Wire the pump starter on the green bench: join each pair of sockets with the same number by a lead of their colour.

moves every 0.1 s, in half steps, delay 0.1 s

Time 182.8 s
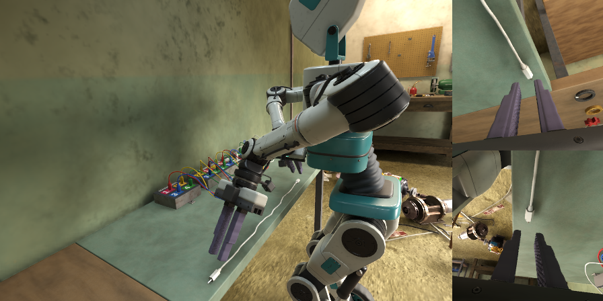C514 R573592506538574555418500557022e557513538 L488592375457582462567500425022e551501344

R501504498500500500500 L501504498
hold
hold
R500502500 L498502501500496500500
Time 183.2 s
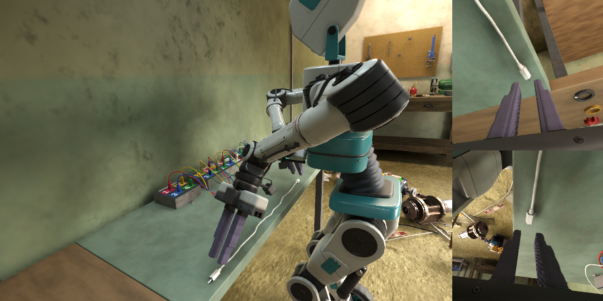C514 R573592505538574555418500557022e557515537 L488593374457582462567500426022e551501344

R500504500 L498502501500490500500
R500508500500498500500e502514501 L496506499500480500500
R498510499e503520503 L492508498500474500500
R498514499500498500500 L492514498500474500500
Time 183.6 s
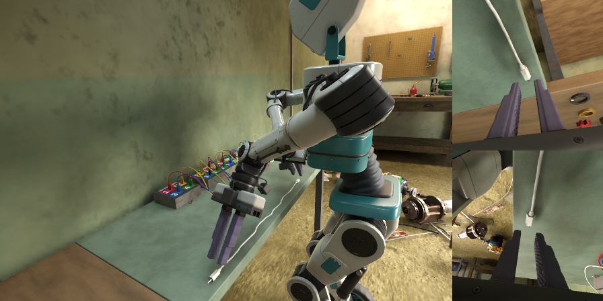C514 R572594505538574555417500556022e557517538 L487594374463582456576500435022e544503346

R500518500 L496518499498478499500
R500524500500498500500e504526499 L498524499500484500500
R500528500e505530497 L498528499500492500500
R500526500e506526502 L500526500
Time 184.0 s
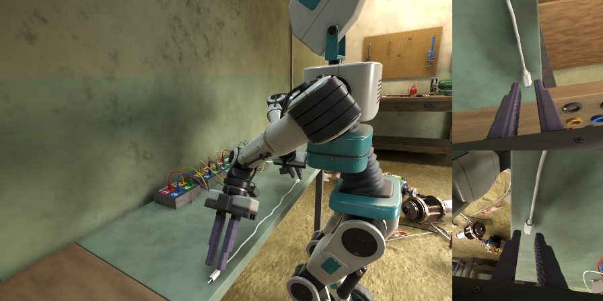C514 R572600505537574556417500555022e558522537 L486600374469582451584500445022e535506348

R500522500e506524502 L500522500
R500516500e504516501 L500516500
R500510500 L502510501
hold
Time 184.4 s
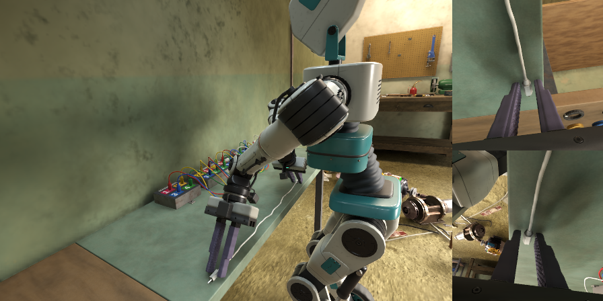C514 R572603505537574556417500555022e559526537 L486603374468582451584500445022e533506350

hold
R500502500500500500478 L500502500501500498478
hold
hold
hold
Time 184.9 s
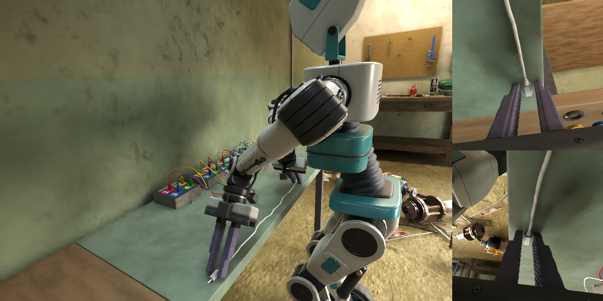C514 R572603505537574556417500555014e559526537 L486603374469582452584500445019e533506350

hold
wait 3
R500494500 L501494498
R499484502498500501500 L502484501
R500474506495500503500 L503474511504500499500
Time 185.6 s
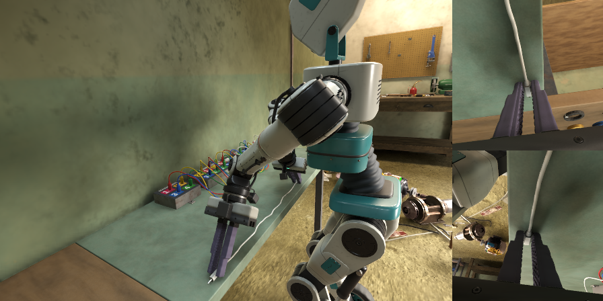C514 R572602505537574556417500555013e559524538 L486602374469582452584499445013e534506349

R502468515495500505500e499460527 L508468525507500498500
R505466526490500508500e503442542 L517466546510500492500
R507468537485500508500e520458574 L524468564515500490500
R508474548480500511500e538476597 L531474585520500487500
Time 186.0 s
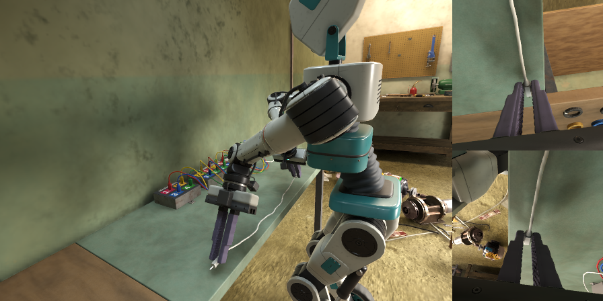C514 R573595510533580551416499555013e560515549 L489595382472586458584500445013e536506348

R508480556477500515500e553470610 L536480599523500483500
R507480558475500516500 L536482603526500482500
R507480558475502516500 L536482603526500482500
R509482558477502517500 L536480605526500482500
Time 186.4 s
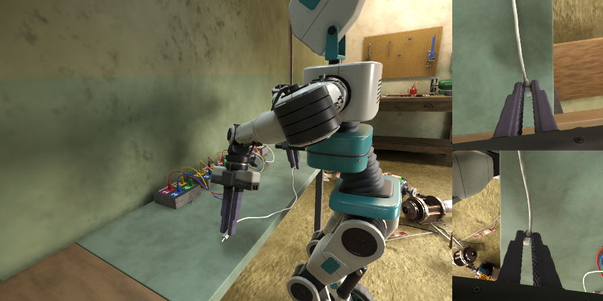C514 R574590522523591534416500555013e575508573 L496590403483595474584500445013e528507352

R507482560477500517500 L536480605525500484500
R505480559477500517500 L534480604525498484500
R505480559477500517500 L534480604525498484500
R505482559479502517500 L532480606527498484500
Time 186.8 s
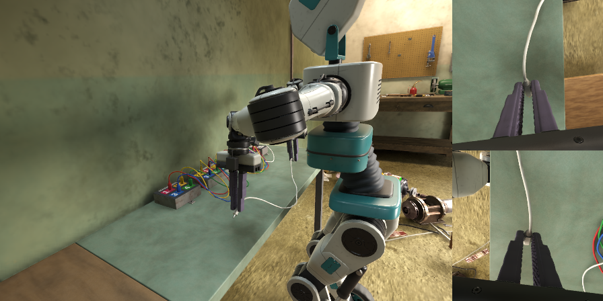C514 R576586535510598516417500555013e604504593 L504586427495600493584500446013e516507360

R504480561478504519500 L531478608528498487500
R504480563480506520500 L529478607528496489500
R502480563482508520500 L527478607527494491500
R499480564486510521500 L525480606529490493500
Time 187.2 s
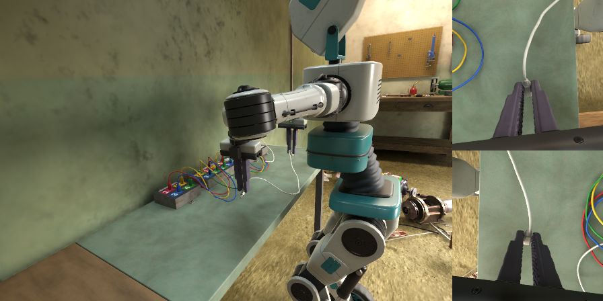C514 R576581549495600499419497558013e640504598 L511581451505599513585503448013e507507369

R499478566488512522500 L523480608528488495500
R499478566490516520500 L521478607525484499500
R496480567494518521500 L516478608524482502500
R496482569496520522500e544506481 L515480607522480504500e458474580
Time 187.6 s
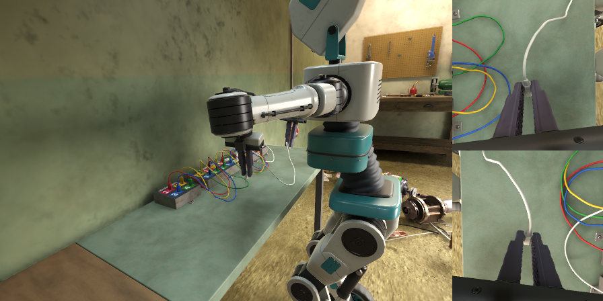C514 R576576563479597491426490567013e664506591 L515576475504595532591510459013e497508382

R495482571499522520500e563508467 L513480607521478506500e460470589
R495482571496524522500 L509478606521478506500
R491480570496524522500 L509480606520478503500
R489480572497524518500 L502480606520476503500
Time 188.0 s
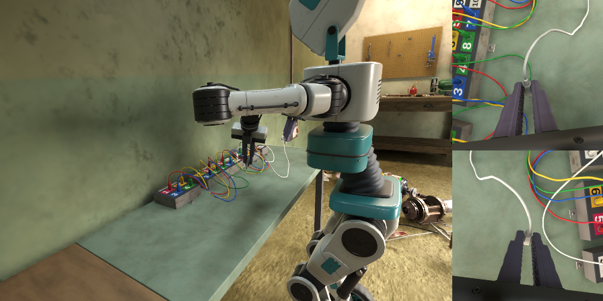C514 R574572579462592494441481579013e676507584 L518571499494588547595519476013e489505403

R488482574497524518500 L501482606520476503500
R487482573495524517500 L499480605520476503500e494510600
R485482572495524517500e505504495 L492480606520474503500e501510596
R480482573495524517500e502500499 L486482606520476501500e512516588
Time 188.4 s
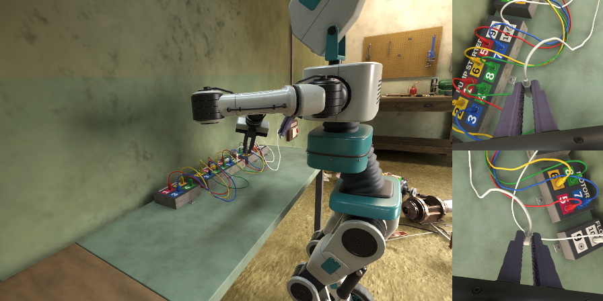C514 R571568595449586499460478589013e679508582 L518567523483581557597523497013e487507426

R476482572493524517500e497500503 L485484604519476499500e514518580
R473486571491522516500 L477486601519478497500
R468490572490522516500 L471488602521480497500
R463494569487518517500 L461492599522484494500
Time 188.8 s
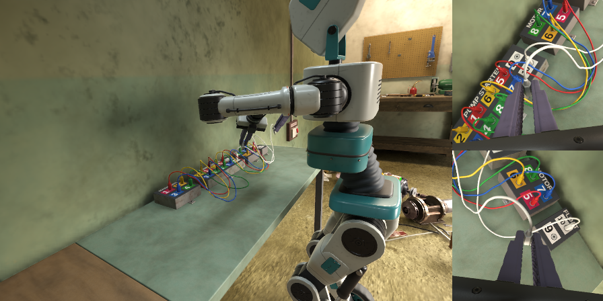C514 R565564614438578504481481596013e676507584 L513563550472571565596520520013e491512443

R458496563483512518500 L454496595523488490500
R454502556479506515500 L448502585524494488500e510528517
R454508548480504513500 L447508573525498486500
R462518535484502512500 L454522554520500489500
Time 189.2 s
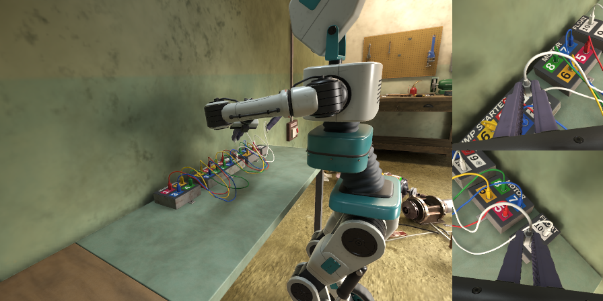C514 R556564625430572497488493599013e666507590 L504563567474563573596508527013e493519448

R470532525489502511500 L463538536515500492500
R484550514494502507500 L476552518
R495560505497500503500 L488562505504500499500
R498556499 L496560499
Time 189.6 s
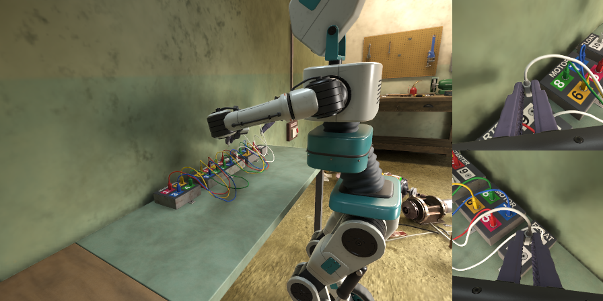C514 R550573630426567492489500599013e659509593 L498572575477557579596500528013e496528449

R500548500 L498552499e509526498
R500536500 L500538500
R500524500 L500522500
R502510501 L501512498
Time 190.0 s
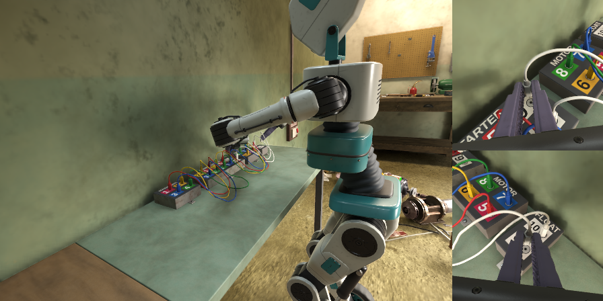C514 R550583630425566492489500599013e657511594 L498583575477556579596500528013e497533449

R501502498
hold
R500500500
hold
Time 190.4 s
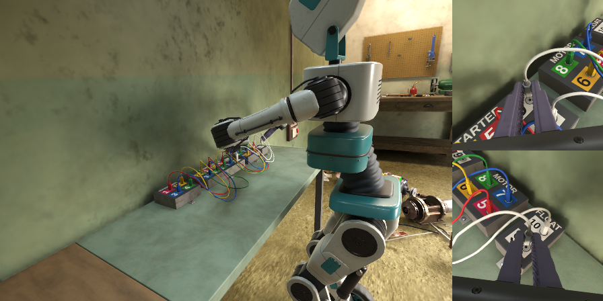C514 R550584630425566492489500599013e657511594 L498583574477557579596500528013e497533449

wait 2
R500504500 L498502499
R498508499 L498506499
R498512499 L500512500
R498514499 L502516501
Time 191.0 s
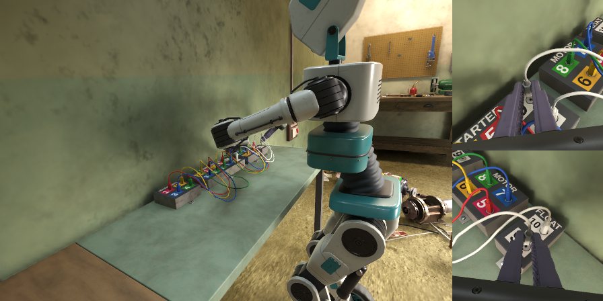C514 R550585630425566492489500599013e656511594 L497584574477557579596500528013e498534449

R500516500 L500518500
R502520501501500498500 L500520500499500498500
R504528499499500496500 L501526496497500497500
R506534500500500494500e489500503 L502536494494500498500
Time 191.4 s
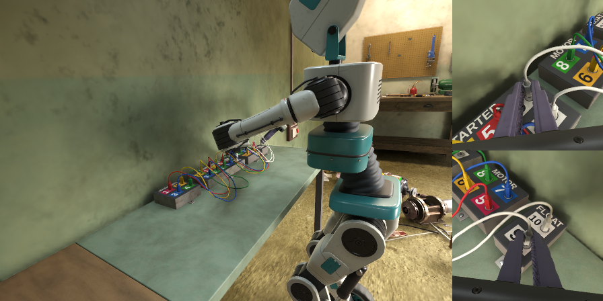C514 R550588630425566492489500599013e655512594 L498587575477557579596500528013e499535449

R506542500500500492500 L502546492492500498500
R509550498499500489500 L503550490491500495500
R511550499 L501552490
R511546499499498489500 L503546490
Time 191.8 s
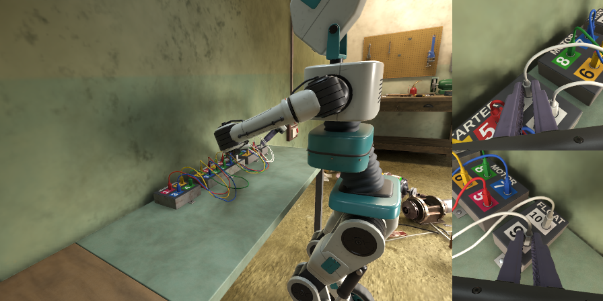C514 R550590630425566493490499599013e653512595 L498589575477557579596501528013e500536450

R509534498499498489500 L502534492493498496500
R504520499500498494500 L499520496497498497500
R502508499499500496500 L499508498499500498500e495496497
R501498498499500498500 L498498499500500500500e494492498
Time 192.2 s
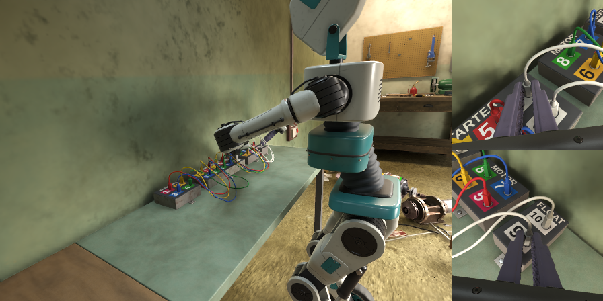C514 R550590630425566492489500599013e654513595 L498589575477557579596500528013e499536449

R501496498
L498496499
hold
hold
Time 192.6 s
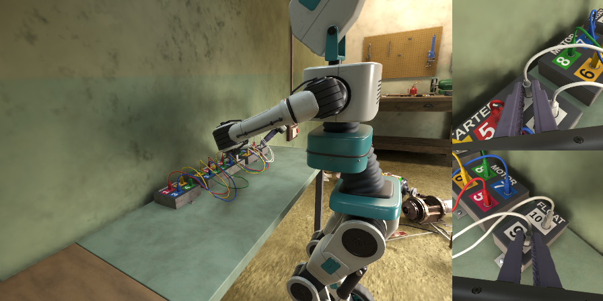C514 R550590630426567492490500599013e654512594 L498589575477558578596500528013e499535449

R501496498499500502510 L500496500504500501510
R501496498499500502509 L500496500504500501509
R501496498500498500500
hold
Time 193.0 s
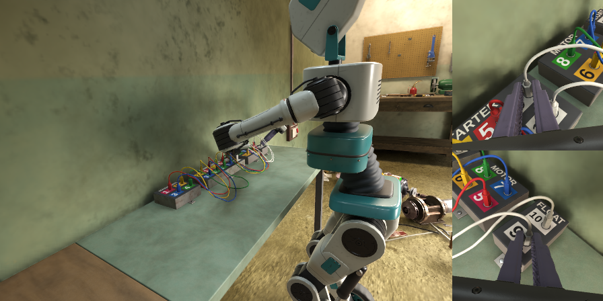C514 R550590630425566492490500599013e654512594 L498589575477557579596500528023e499536449

hold
hold
R504498501 L500500494
R510492501 L502494486
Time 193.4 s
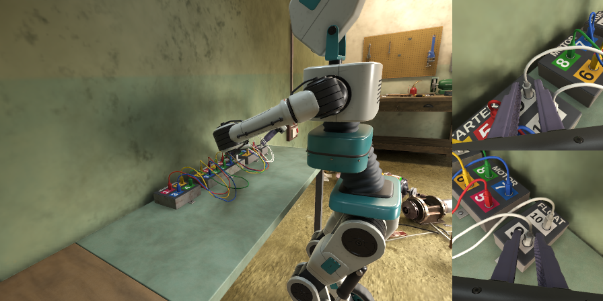C514 R550589630426566492489500599022e655512594 L498588574477557579596500528022e499536449

R520480501 L504486476
R532470503 L510476463
R545460504 L513466452
R553452504 L515456444
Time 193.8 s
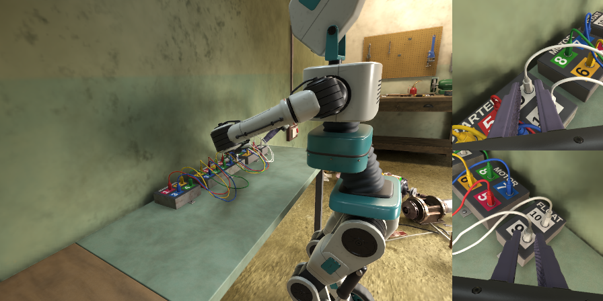C514 R556584630426566492489500599022e662510592 L499585568477557579596500528022e496535442

R550444505 L517450445e477472454
R545438504 L515444452
R532438503498500499540 L511440466499500498540
R520440503500500500540 L508440479498500499540
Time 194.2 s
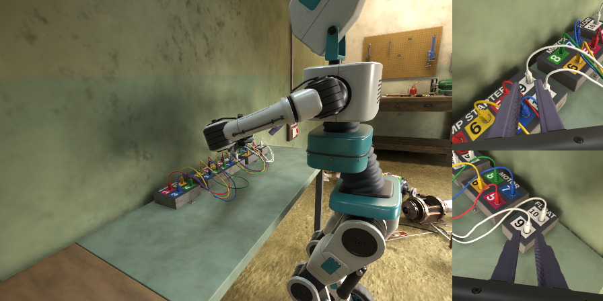C514 R567571632426566492489500599022e671508587 L502573557477556579596500528022e491528433

R510448501500500500540 L505448491500500500540
R504462501500500500540 L503462497500500500540
R500476500500500500540 L500478500500500500540
R498492499500500500526 L499490502500502500536
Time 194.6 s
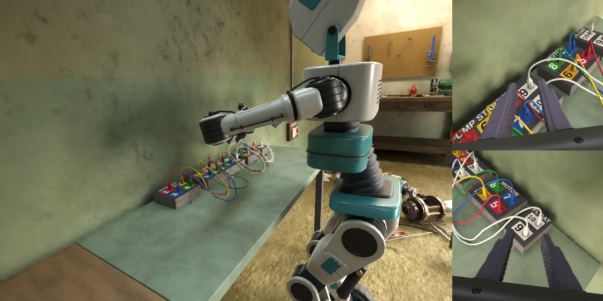C514 R569561632426566492489500599065e673507586 L503563555477557579596500528054e490524432

hold
hold
L500502500
hold
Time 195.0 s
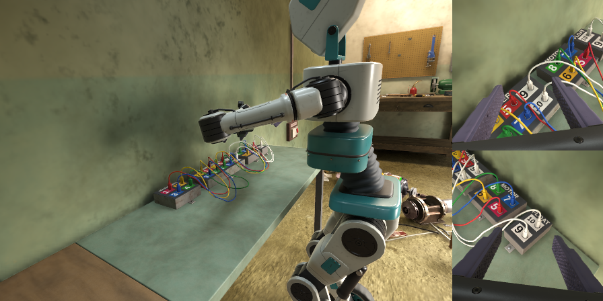C514 R568560632426566492490500599080e673507586 L503562555477557579596500528080e490524432

hold
hold
hold
hold
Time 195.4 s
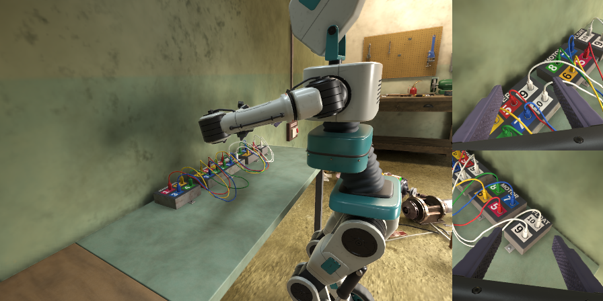C514 R568560632426566492490500599080e673507586 L503562555477557579596500528080e490524432

hold
hold
hold
hold
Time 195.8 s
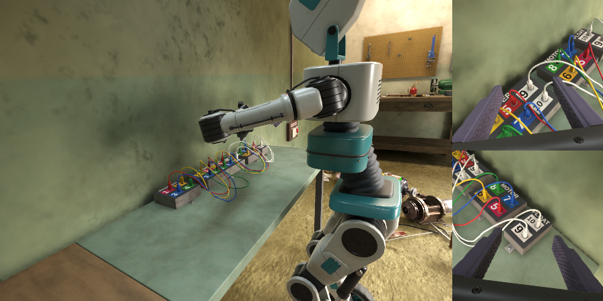C514 R568560632426566492490500599080e673507586 L503562555477557579596500528080e490524432

done
